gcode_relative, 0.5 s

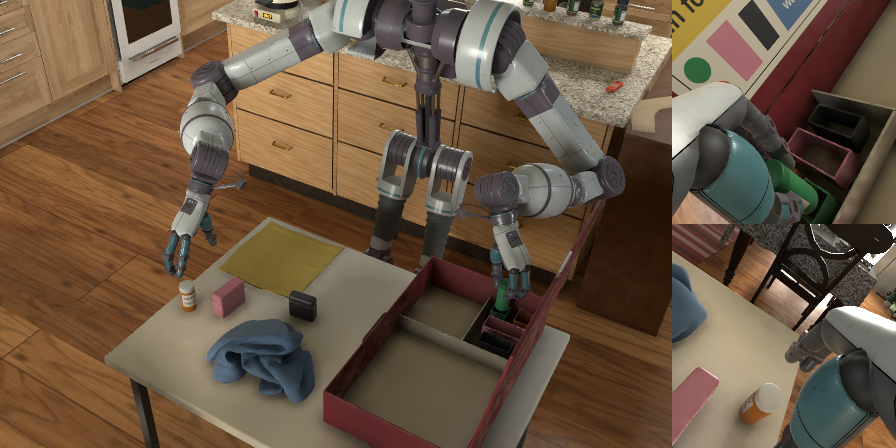R 749 -269 150, 0 0 -100, 100 0 0, 119, tips 21 -14 152, 30 130 154, 6 130 155. L 417 450 126, -1 0 -100, -54 -84 1, 24, tips 22 -35 153, 30 -80 154, 5 -80 154. Base. Camera 1819 787 1360, -69 -41 -60, -52 86 1

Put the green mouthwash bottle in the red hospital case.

T2 G91 G1 X-0.5 Y-0.6 Z-10.9 A0.0 B0.0 C0.0 S9.4
